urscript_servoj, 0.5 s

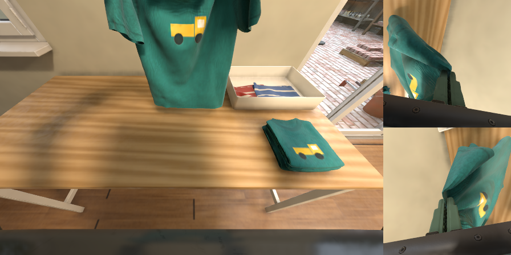R joints 156 25 -81 77 87 -82 -38, 621 -95 1275, 69 22 -69, -71 1 -71, 3. L joints 150 30 -73 81 83 -87 -42, 617 143 1272, 70 -21 -69, 70 0 71, 2. Torso joints 349. Base. Head 0 50. Camera 211 0 1245, 64 0 -77, 0 -100 0
servoj([2.7189, 0.4282, -1.4156, 1.3467, 1.5258, -1.4374, -0.6666]) # right
rq_move(248) # right
servoj([2.6265, 0.5288, -1.2722, 1.4216, 1.4480, -1.5266, -0.7246]) # left
rq_move(249) # left
set_torso([0.349])
set_base([0.000, 0.000, 0.0000])
set_head([0.0004, 0.8741])

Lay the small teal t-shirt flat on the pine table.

servoj([2.7188, 0.4291, -1.4154, 1.3474, 1.5258, -1.4372, -0.6668]) # right
rq_move(242) # right
servoj([2.6269, 0.5281, -1.2723, 1.4211, 1.4481, -1.5271, -0.7261]) # left
rq_move(255) # left
set_base([-0.012, 0.039, 0.0019])
